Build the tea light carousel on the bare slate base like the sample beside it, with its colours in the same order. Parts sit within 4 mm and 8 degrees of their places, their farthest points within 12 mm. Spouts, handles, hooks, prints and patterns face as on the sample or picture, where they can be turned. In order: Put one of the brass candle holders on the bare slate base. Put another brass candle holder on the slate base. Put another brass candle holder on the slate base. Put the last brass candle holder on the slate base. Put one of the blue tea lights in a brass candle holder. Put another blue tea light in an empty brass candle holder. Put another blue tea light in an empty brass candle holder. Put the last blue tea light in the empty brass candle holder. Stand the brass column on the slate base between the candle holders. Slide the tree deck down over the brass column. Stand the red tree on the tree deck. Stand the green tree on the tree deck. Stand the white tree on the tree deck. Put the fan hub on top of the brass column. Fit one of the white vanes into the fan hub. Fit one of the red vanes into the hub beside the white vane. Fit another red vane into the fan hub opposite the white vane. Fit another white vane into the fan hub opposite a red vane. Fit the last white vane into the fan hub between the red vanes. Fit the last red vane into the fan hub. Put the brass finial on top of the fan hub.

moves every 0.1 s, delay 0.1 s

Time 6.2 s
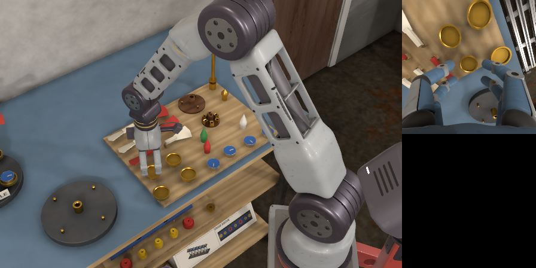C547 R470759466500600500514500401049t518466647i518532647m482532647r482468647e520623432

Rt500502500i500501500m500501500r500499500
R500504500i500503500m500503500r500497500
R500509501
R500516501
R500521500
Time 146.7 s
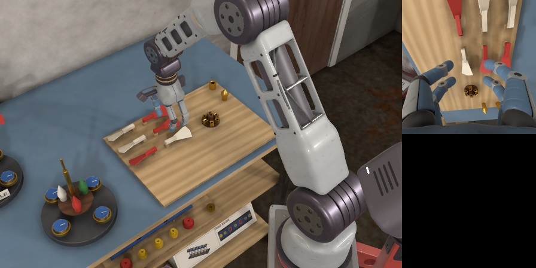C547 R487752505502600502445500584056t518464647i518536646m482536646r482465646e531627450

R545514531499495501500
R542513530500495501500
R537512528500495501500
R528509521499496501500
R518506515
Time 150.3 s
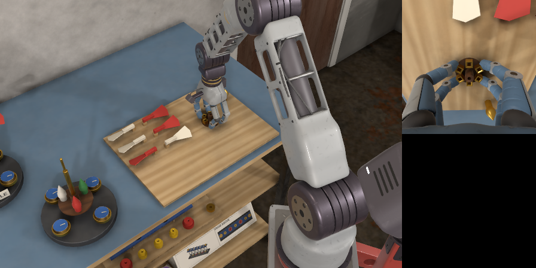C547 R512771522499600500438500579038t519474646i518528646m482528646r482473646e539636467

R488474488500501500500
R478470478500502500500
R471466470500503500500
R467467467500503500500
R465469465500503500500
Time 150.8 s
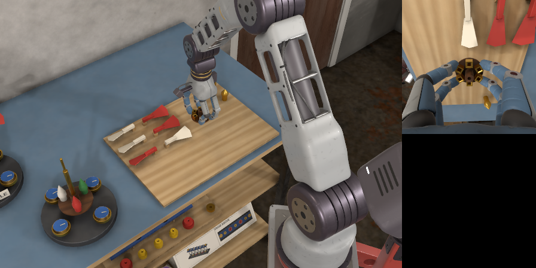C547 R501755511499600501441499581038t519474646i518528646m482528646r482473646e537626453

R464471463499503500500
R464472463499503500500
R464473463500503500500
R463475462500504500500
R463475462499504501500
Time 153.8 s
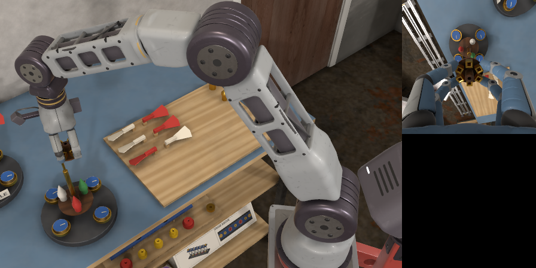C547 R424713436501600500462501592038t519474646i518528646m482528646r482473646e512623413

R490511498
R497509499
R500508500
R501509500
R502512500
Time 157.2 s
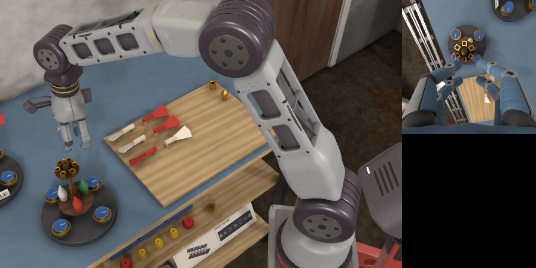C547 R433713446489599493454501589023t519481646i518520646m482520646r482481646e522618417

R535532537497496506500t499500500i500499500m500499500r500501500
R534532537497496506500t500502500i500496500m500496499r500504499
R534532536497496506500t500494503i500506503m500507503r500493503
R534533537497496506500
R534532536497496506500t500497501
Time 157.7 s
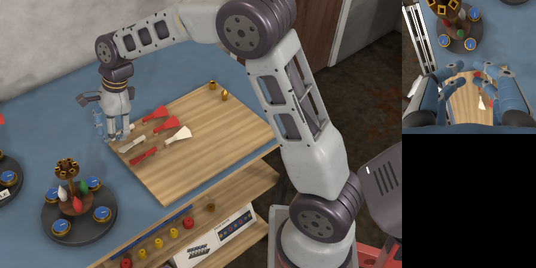C547 R450729465479597486448501585019t519482647i518517646m482517646r482483646e528618427

R534532537497496506500
R534533536496495506500
R534533537496495506500
R534532536496496506500
R531530534496496506500
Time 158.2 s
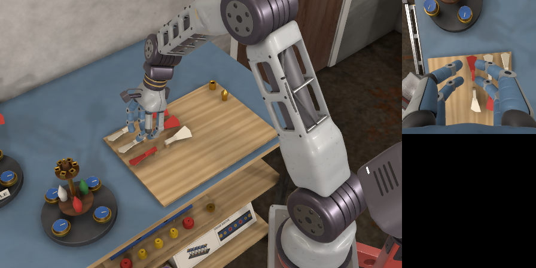C547 R467746483470593478442500581021t519481647i518519647m482519647r482481647e531623444

R528527530497496506500
R521521523498496504500
R514514515498498503500
R507507508499499501500
hold
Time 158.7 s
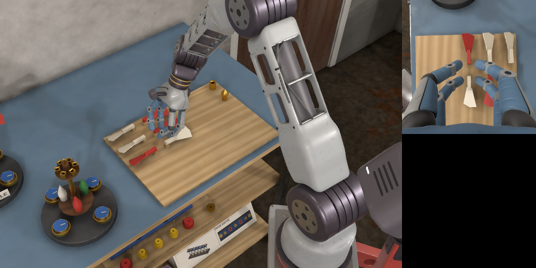C547 R476755494465589472438500578021t519481647i518519647m482519647r482481647e533630457

hold
hold
R499507499
R499514499
R499521498
R499522499
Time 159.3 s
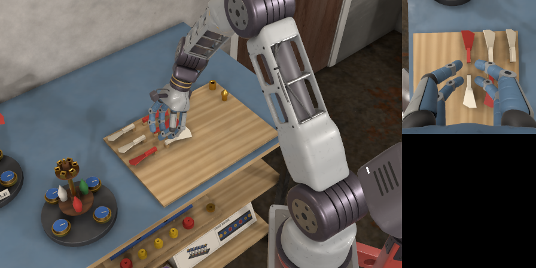C547 R476759494465590472438500578021t519481647i518519647m482519647r482481647e532632458

R499521499
R500516500
hold
R500503500
hold
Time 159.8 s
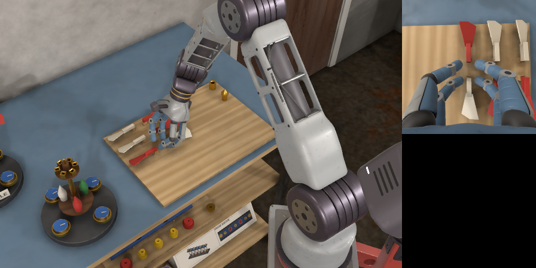C547 R476766493465590472438500578021t519481647i518519647m482519647r482481647e530636462

hold
Rm500485495r500515495
Rm500484494r500516494
Rm500484493r500516493
Rm500485492r500515492
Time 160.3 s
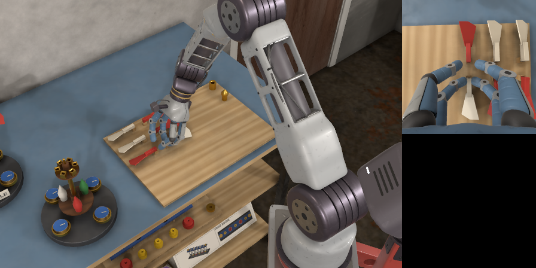C547 R476767493465590473438500578021t519481647i518519647m482511644r482489644e530636462

hold
Rm500485493r500515493
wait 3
R501493500
R500486499
R495478494500504500500
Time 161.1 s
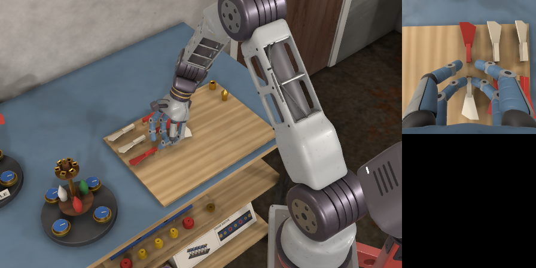C547 R476764493465590473438499578021t519481647i518519647m482510644r482490644e531634460

R488475487500508500500
R482469479500513500500
R477467473500517499500
R473466468500519499500
R472467467500519499500
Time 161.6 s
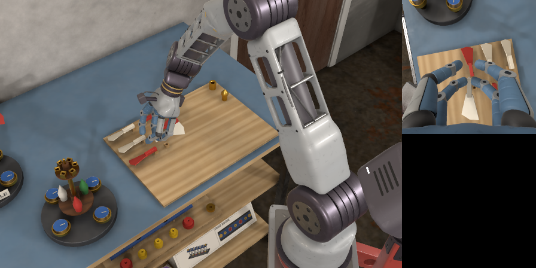C547 R466749482461590481458500591021t519481647i518519647m482510644r482490644e532623444

R472469466500520499500
R471470466500520499500
R469472465500520500500
R469472465500519500500
R469473464500519499500
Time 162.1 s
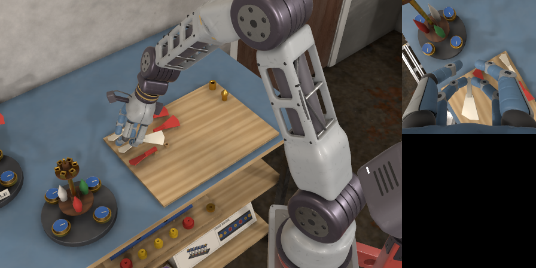C547 R452734465458591496491500600021t519481647i518519647m482510644r482490644e535614425

R469473465500520499500
R469474465500521499500
R469474465499520499500
R470475466499520499500
R471477467499520500500
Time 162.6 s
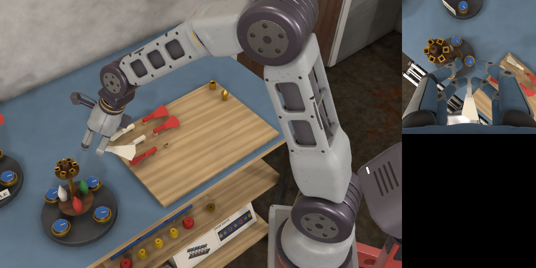C547 R436720447461592509524500597021t519481647i518519647m482510644r482490644e535612412

R473480469500521500500
R476485473500520499500
R481492479499519499500
R487499486499517500500
R492504492499513500500
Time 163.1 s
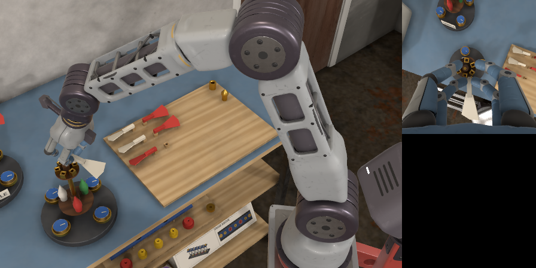C547 R426714435467592521555501584021t519481647i518519647m482510644r482490644e529613406

R496503496500508500500
R498502498500504500500
R500501499
hold
hold
hold
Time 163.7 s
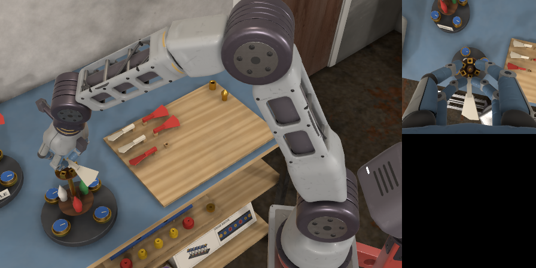C547 R425715434469592523561501579021t519481647i518519647m482510644r482490644e527614405

R501506501499500500500
R502512503
R501514502
R500510501
R499509500
R500509500
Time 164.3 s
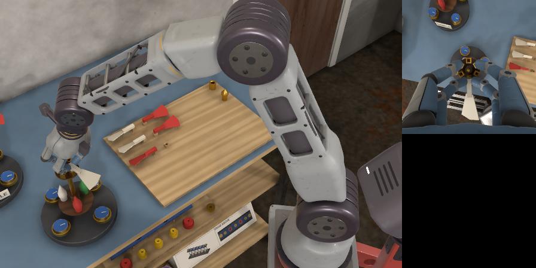C547 R425720435469592522561501579021t519481647i518519647m482510644r482490644e525615406

R500508500
hold
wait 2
R500502500
R500500500
hold
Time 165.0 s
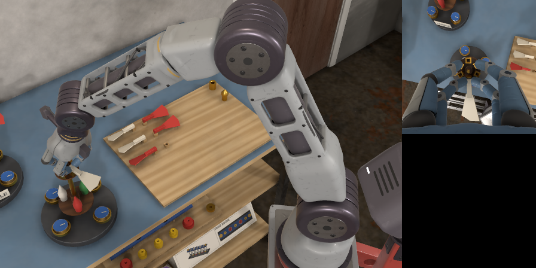C547 R425722435469592522561501579021t519481647i518519647m482510644r482490643e524615406

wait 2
Rm500508500r500492500
Rm500507499r500493499
Rm500507498r500493498
Rm500504500r500496500
Rm500500503r500500503
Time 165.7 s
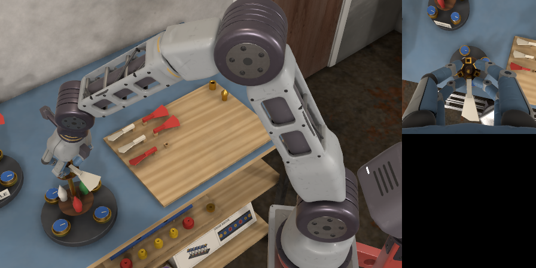C547 R425722435469592522561501579021t519481647i518519647m482517642r482483642e524615406

Rm500496502r500504502
Rm500496502r500504502
Rm500498502r500502502
hold
hold
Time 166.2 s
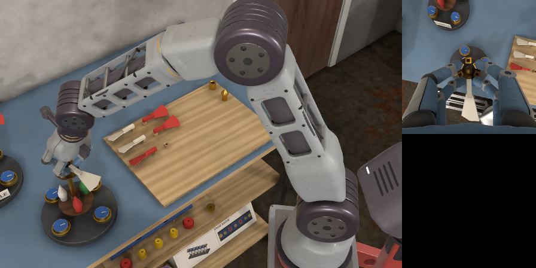C547 R425722435469592522561501579021t519481647i518519647m482515647r482485647e524615406

hold
R500496500
R501491499
R501489499501500500500
R500490499
hold
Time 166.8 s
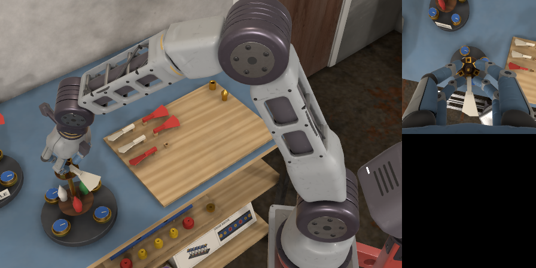C547 R425718434469592523561501579021t519481647i518519647m482515647r482485647e526614406

hold
R500500500
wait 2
Rt500504500i500497500m500496500r500503500
Rt500505500i500495500m500495500r500505500
Rt500505500m500495500r500505500
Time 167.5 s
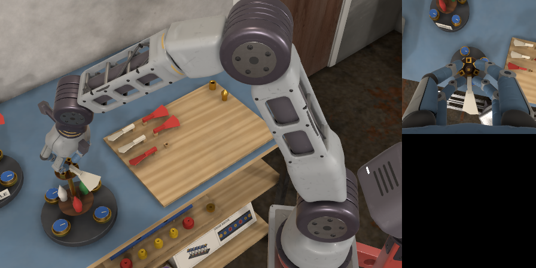C547 R425717434469592523561501579016t519484647i518517647m482512647r482487647e526614406

Rt500505500i500495500m500495500r500505500
Rt500505500i500495500m500495500r500505500
Rt500505500i500495500m500495500r500505500
Rt500505500i500495500m500496500r500504500
Rt500505500i500495500
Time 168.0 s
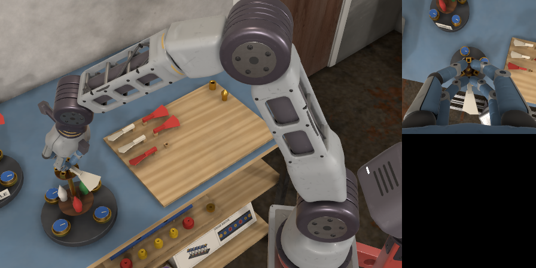C547 R425717434469592523561501579002t519492647i518510647m482507647r482493647e526614406

R500502500t500504500i500495500r500503499
R500506500t500504498i500494497m500492496r500508496
R500509500t500514493i500481490m500478489r500522489
R499510501t500508496i500488495m500485494r500515494
R499511501t500503499i500495498m500491497r500509497
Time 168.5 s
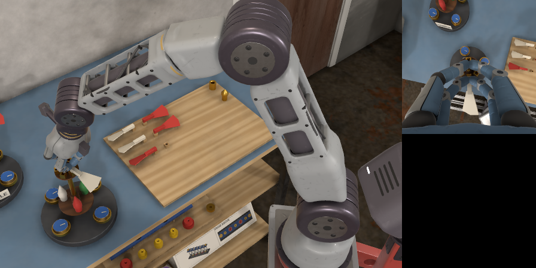C547 R425719434469592523561501579000t519495646i518506646m482506647r482494647e525615406

Rt500502499i500496498
Ri500496498
Rr500508497
hold
R499507501t500502498i500496498m500492497
R499500501t500498499i500500499m500497498r500503498
R500493502t500491500i500508500m500506499r500494499
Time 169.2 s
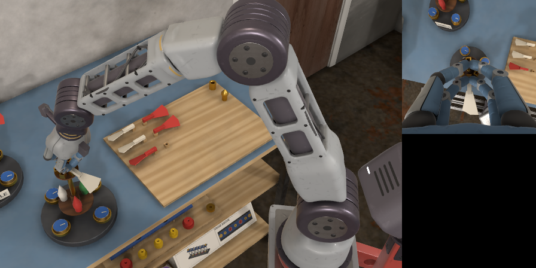C547 R425719434469592523561501579000t519493646i518507646m482506647r482493647e525615406

R505484510501495500500t500487500i500513500m500513499r500488499
R512479519501490501500i500512501r500488500
R518483528500485501500t500494500
R520490533500482501500
R522500536500481501500i500501500
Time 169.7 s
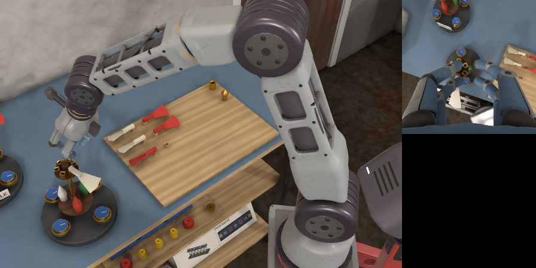C547 R431712445465592517545501589023t519480646i518520647m482519646r482481647e534611409

R522508536501481501500t500501500i500499500
R522518536501481500500i500499500
R522522536500480500500
R522526536500480501500
R522527536500480501500
